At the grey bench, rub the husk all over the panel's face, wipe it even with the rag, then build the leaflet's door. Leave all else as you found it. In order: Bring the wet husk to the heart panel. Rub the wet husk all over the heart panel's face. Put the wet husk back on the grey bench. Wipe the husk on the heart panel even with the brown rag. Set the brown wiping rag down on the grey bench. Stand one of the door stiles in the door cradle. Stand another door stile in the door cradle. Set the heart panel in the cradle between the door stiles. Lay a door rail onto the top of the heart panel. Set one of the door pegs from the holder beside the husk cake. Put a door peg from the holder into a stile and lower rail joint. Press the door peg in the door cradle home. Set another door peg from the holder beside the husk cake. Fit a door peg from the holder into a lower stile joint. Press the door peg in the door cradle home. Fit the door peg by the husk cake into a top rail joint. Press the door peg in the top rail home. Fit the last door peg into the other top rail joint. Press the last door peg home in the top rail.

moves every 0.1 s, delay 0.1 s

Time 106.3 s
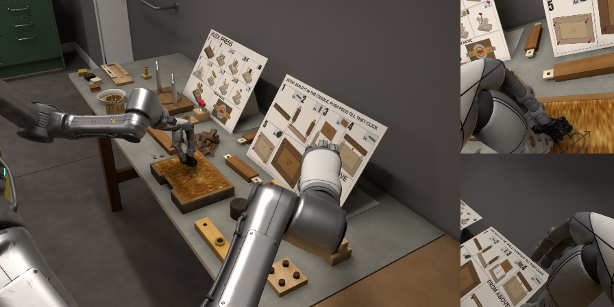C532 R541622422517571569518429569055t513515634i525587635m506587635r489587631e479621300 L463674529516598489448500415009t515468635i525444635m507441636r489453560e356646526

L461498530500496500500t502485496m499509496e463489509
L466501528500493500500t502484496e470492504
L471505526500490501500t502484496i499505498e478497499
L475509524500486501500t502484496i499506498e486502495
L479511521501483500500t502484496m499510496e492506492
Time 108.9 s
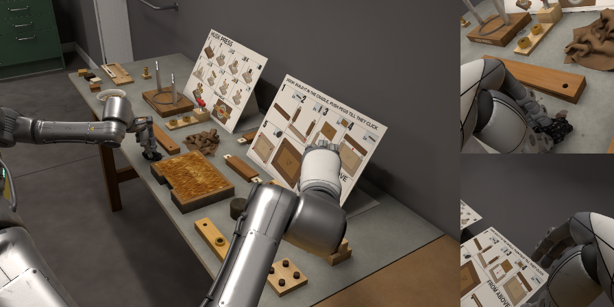C532 R541622422517571568518429569055t513515634i525587635m506587635r489587631e479621300 L434690555519598498492500400007t515468635i525446635m507443636r489453560e334649520

L499499500t502482495
Lt502482495
Lt502482495
Lt502482495
Lt502482495
Lt502482495
Lt502482495
Lt502482495
Lt502482495
Lt501487496i499501499m500505497r500501501
Lt499500499i501486502m500490500r500502505
Lt498512499i502471502m500478499r500503510
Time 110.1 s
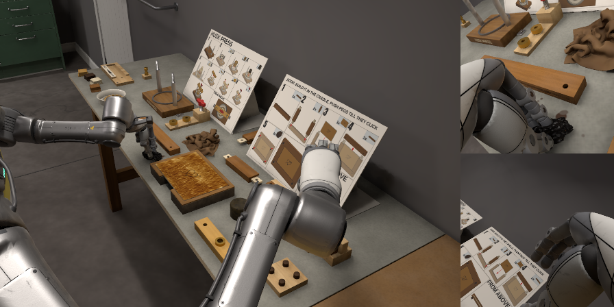C532 R541622422517571568518429569055t513515634i525587635m506587635r489587631e479621300 L434690555519598498492500400008t516467635i525445635m507441637r489454561e334649521

Lt497516500i501473500m500476499
Lt498514500i499483498m500482499r500501506
Lm500492500
Lm500498500
hold
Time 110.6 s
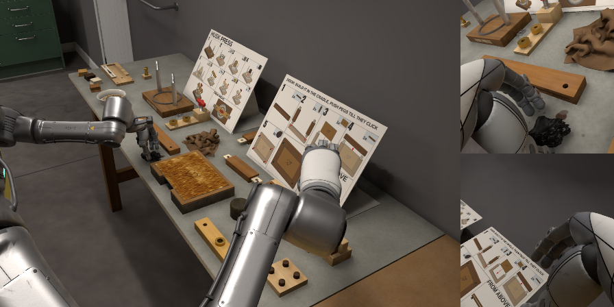C532 R541622422517571568518429569055t513515634i525587635m506587635r489587631e479621300 L434690555519598498492500400052t513483634i525415635m507415635r489457571e334649521

hold
hold
L499495500
L500490499
L500483499
L499476500
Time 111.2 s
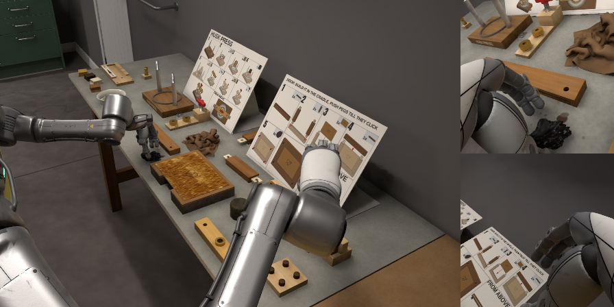C532 R541622422517571568518429569055t513515634i525587635m506587635r489587631e479621300 L434686555519598498492500400053t513483634i525415635m507415635r489457572e334648521

L498471500
L498469500e505491511
L499477499
hold
L499498500
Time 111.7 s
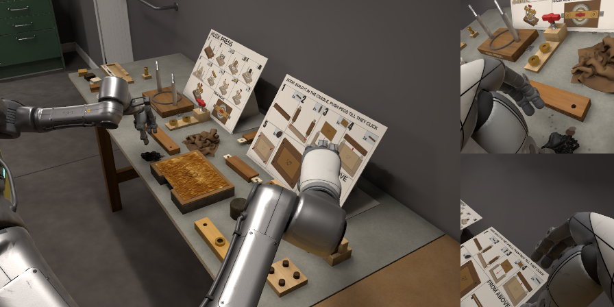C532 R541622422517571568518429569055t513515634i525587635m506587635r489587631e479621300 L434674555519598498492500400053t513483634i525415635m507415635r489457572e335645525

hold
hold
L512500502501499494500t499504500i500496500m500496500
L529502506502498486500t499507500i500493500m500493500
L539504508502498482500t499509500i500491500m500491500
L541504509502498480500e517514488
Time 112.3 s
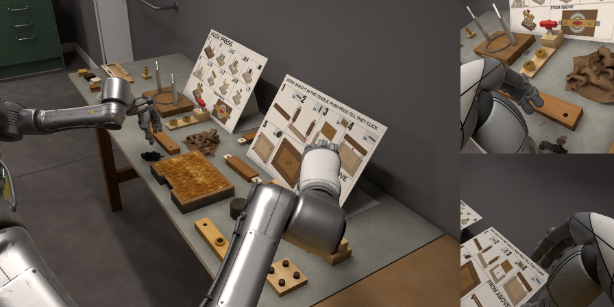C532 R541622422517571568518429569055t513515634i525587635m506587635r489587631e479621300 L443675557531595500494502400063t512488634i525410635m507410635r489457572e340649522

L541504508502498479500e518514486
L541504508503498479500e520516483
L541503508503498479500e524517481
L542504508503498479500e526517479
L529504505502498485500
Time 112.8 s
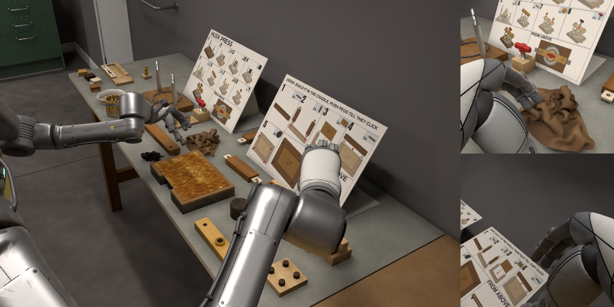C532 R541622422517571568518429569055t513515634i525587635m506587635r489587631e479621300 L467676562563578505499507400072t511493634i525405635m507405635r489457572e351657514

L512501501501499493500
hold
L498499500
L499500500500500499500
hold
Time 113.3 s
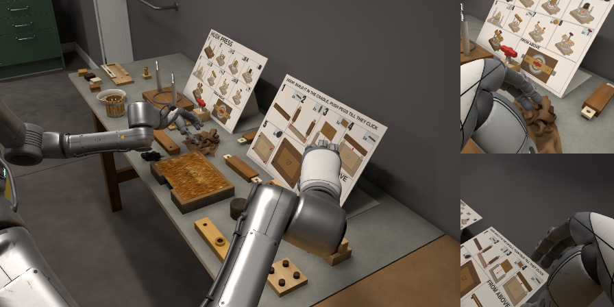C532 R541622422517571568518429569055t513515634i525587635m506587635r489587631e479621300 L473677563570571507501509400072t511493634i525405635m507405635r489457572e353658511

L500501504
L500506515
L500511525
L500513527
L500514523
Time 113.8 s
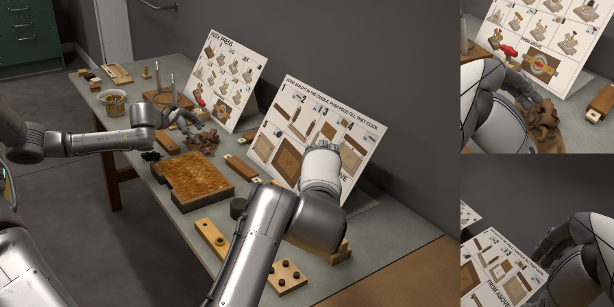C532 R541622422517571568518429569055t513515634i525587635m506587635r489587631e479621300 L473680569570571507501508400072t511493634i525405635m507405635r489457572e354657513

L501516516e508498502
L501518509e508500499
L501519503e508503495
L501517500e508504493
L500510500e506503495
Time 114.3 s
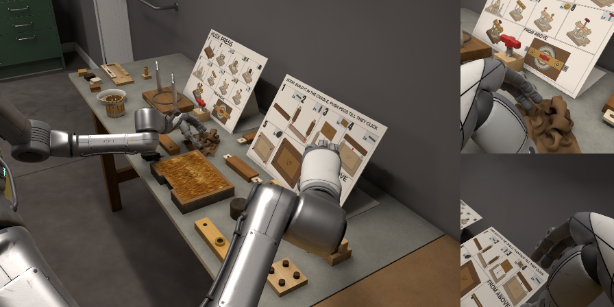C532 R541623422517571568518429569055t513515634i525587635m506587635r489587631e479621300 L474691577570571507501508400072t511493634i525405635m507405635r489457572e358657512

Le503501498
hold
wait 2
Lt500498500i500503500m500502500
Lt501496500i500506500m500505500
hold
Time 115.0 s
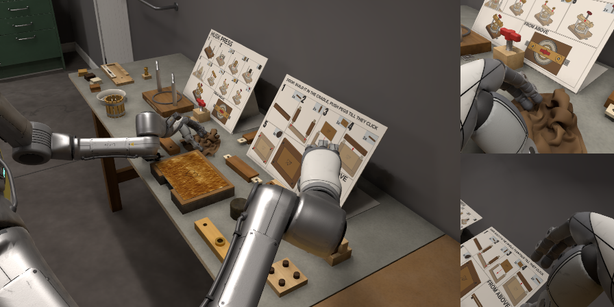C532 R541623422517571568518429569055t513515634i525587635m506587635r489587631e479621300 L474692577570571507501508400070t512493634i525407635m507406635r489457572e359658512

Lt501496500i500506500m500505500
Lt501496500i500505500m500505500
Lt501496500i500505500m500505500
Lt501496500i500505500m500505500
Lt501496500i500505500m500505500
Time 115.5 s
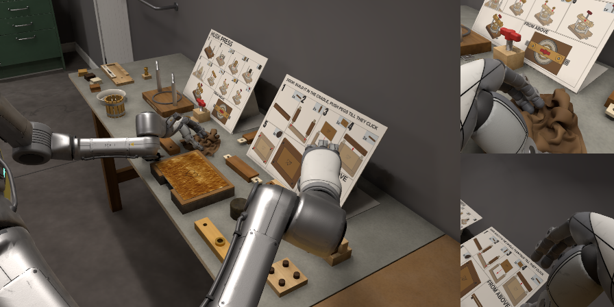C532 R541622422517571568518429569055t513515634i525587635m506587635r489587631e479621300 L474692577570571507501508400056t512487634i525416635m507414636r489457572e359658512

Lt501496500i500505500m500505500
Lt501496500i500504500m500505500
Lt501496500i500504500m500505500
Lt501496500i500504500m500506500
Lt501496500i500504500m500506500
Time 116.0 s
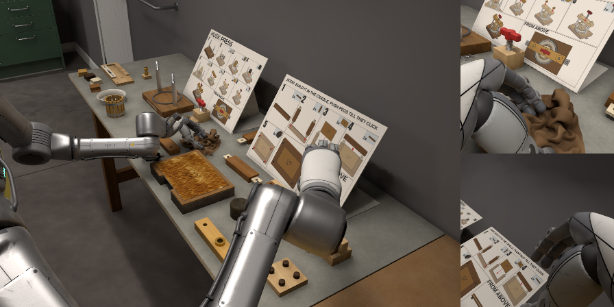C532 R541622422517571568518429569055t513515634i525587635m506587635r489587631e479621300 L474692577570571507501508400042t513481634i525423635m507422636r489457572e358658512

Lt501496500i500504500m500506500
Lt501496500i500504500m500506500
Lt501496500i500504500m500506499
Lt501496500i500504500m500506499
Lt501496500i500504500m500505500
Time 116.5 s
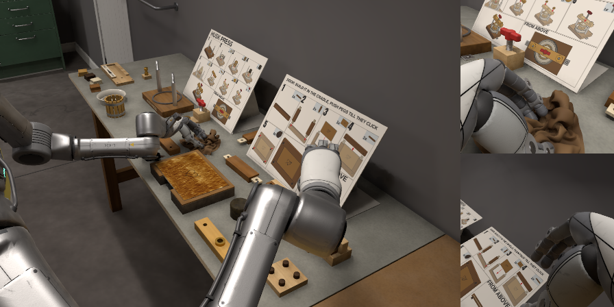C532 R541622422517571568518429569055t513515634i525587635m506587635r489587631e479621300 L474692577570571507501508400029t514475634i525430635m507432635r489457572e358658512

Lt501496500i500504500m500505500
Lt501495500i500504500m500505500
Lt501495500i500505500m500505500
Lt501495500i500505500m500505500
Lt501495500i500505500m500506500
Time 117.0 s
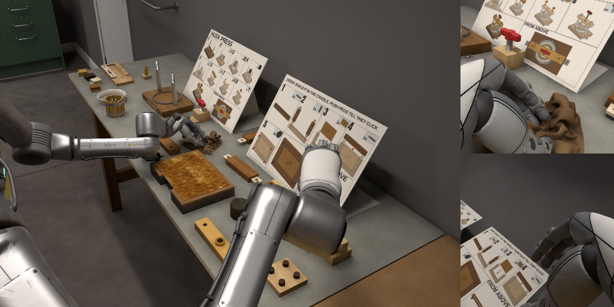C532 R541622422517571568518429569055t513515634i525587635m506587635r489587631e479621300 L474692577570571507501509400017t515470634i525435635m507438636r489457572e358658512

Lt501495500i500505500m500507499
Lt501494500i500505500m499507499
Lt501493500i500505500m499508499
Lt501494499i500505499m499503498
Lt501497499i500506499
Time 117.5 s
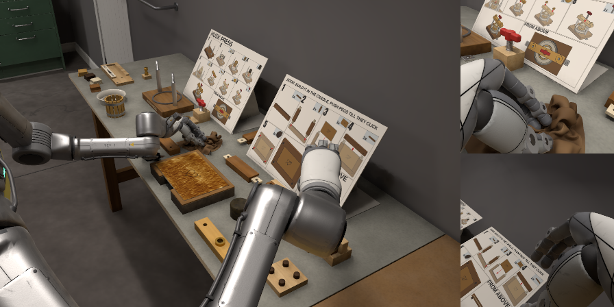C532 R541622422517571568518429569055t513515634i525587635m506587635r489587631e479621300 L474692577570571507501509400008t516467636i526444636m507442638r489457572e358658512

Lt502484496i499504498m499510495r500500499
Lt504470489i497510495m498518491r500500497
Lt506458480i495514492m497524487
Lt506458479i495514493m496525486r500500497
Lt505460480r500500497
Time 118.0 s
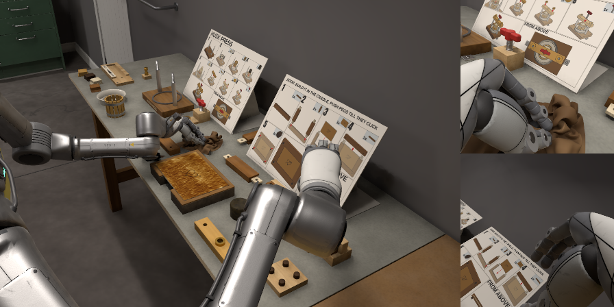C532 R541622422517571568518429569055t513515634i525587635m506587635r489587631e479621300 L474692577570571507501509400000t517460634i524454631m509441638r489457569e358658512

Lt505462480i496509495r500500497
Lt505462480i495510495m496527484r500500497
Lt505462480i495511495r500499497
Lt505462480i495512494r500499497
Lt505461480i494513494r500499497
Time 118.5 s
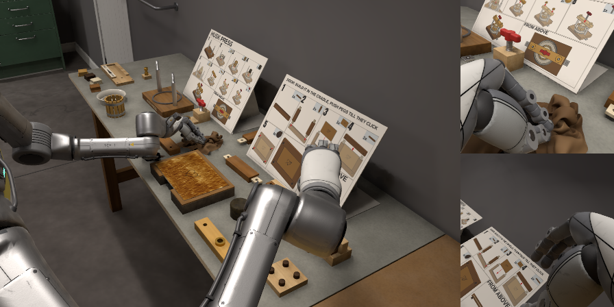C532 R541622422517571568518429569055t513515634i525587635m506587635r489587631e479621300 L474692577570571507501509400000t517459634i525452633m508442638r489456563e358658512

L499495499t505461480i495514493
L499478500t505461480r500499498
L499463500t505460479e496490514
L499457497t505460479i495515492r500498499e496489516
L497459493t505460479e496491513
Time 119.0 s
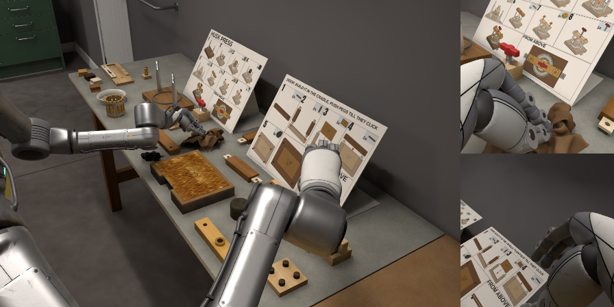C532 R541622422517571568518429569055t513515634i525587635m506587635r489587631e479621300 L474679576570571507501509400000t517459634i524452634m508442638r489454560e356655516

L496464485500500499500t505460479e495495506
L494471476t505460479e493500499
L491479465500500498500t505460479e491507491
L489486458500500498500t505460479e489511485
L489492456500500497500t505460479e490513481
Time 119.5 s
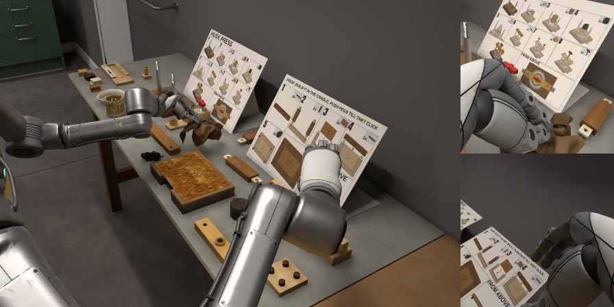C532 R541623422517571568518429569055t513515634i525587635m506587635r489587631e479621300 L471665562572569508502509400000t517459634i524452633m508442638r489453560e351656514

L490499460t505460479
L492512471t505460479
L495524482500501499500t505460479
L498534491t505460479e494509483
L499536497500500499500t505460479e496507487
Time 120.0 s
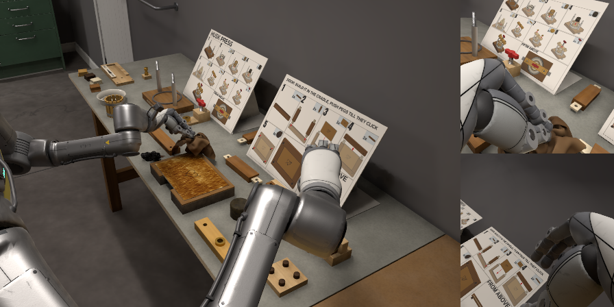C532 R541622422517571568518429569055t513515634i525587635m506587635r489587631e479621300 L468673548574567507502509400000t517459634i524452633m508442638r489453560e346662504

L499531499t505460479
L498521500t505460479
L498510500t505460479
Lt505460479
Lt505460479
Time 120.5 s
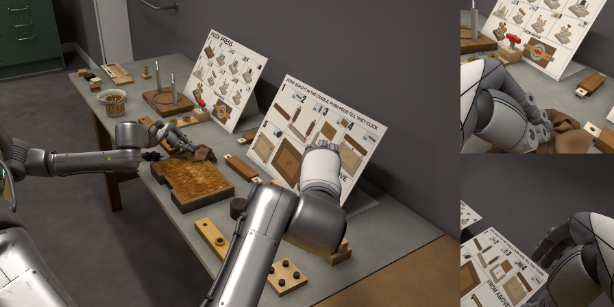C532 R541622421517571569518429569055t513515634i525587635m506587635r489587631e479621300 L468682548574567508502510400000t517459634i524452633m508442638r489453560e346664500

Lt505460479
Lt505460479
Lt505460479
Lt505460479
Lt505460479
Lt505460479
Lt505460479
L501502496t505460479
L510502481t505460479
L519501465t505460479
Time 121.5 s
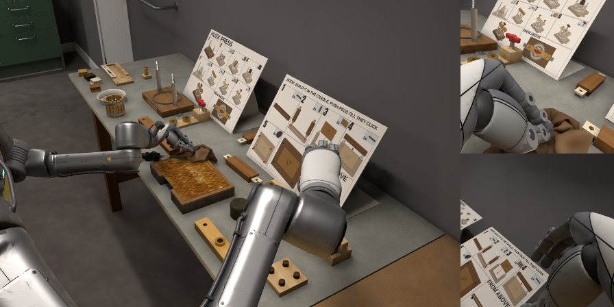C532 R541622422517571568518429569055t513515634i525587635m506587635r489587631e479621300 L470682545574567508502509400000t517459634i524452633m508442638r489453560e347665498

L524500457t505460479
L525500456t505460479
L525501456t505460479
L525501457t505460479
L524501457t505460479
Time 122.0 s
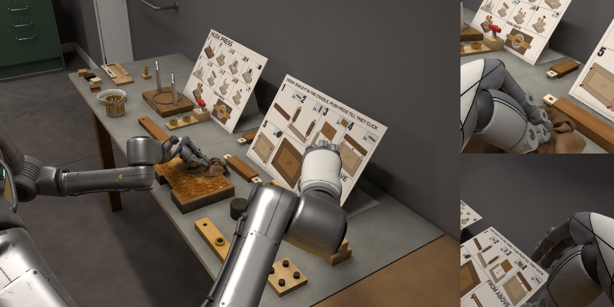C532 R541622422517571568518429569055t513515634i525587635m506587635r489587631e479621300 L483682522574567508502510400000t517459634i524452633m508442638r489453560e361671484

L525501457t505460479
L525501457t505460479
L519501459t505460479
L496501466t505460479
L475502480t505460479
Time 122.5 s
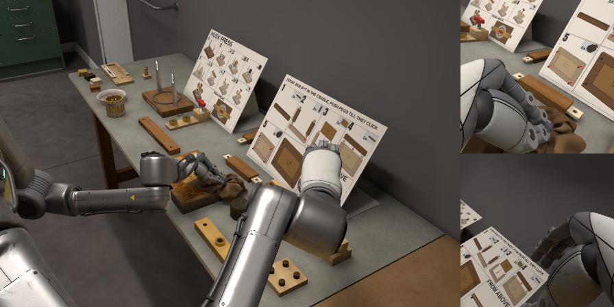C532 R541623421517571568518429569055t513515634i525587635m506587635r489587631e479621300 L493682502574567508502510400000t517459634i524452633m508442638r489453560e371672472

L468502508t505460479
L470502532t505460479
L473502543t505460479
L474502545t505460479
L474503544t505460479
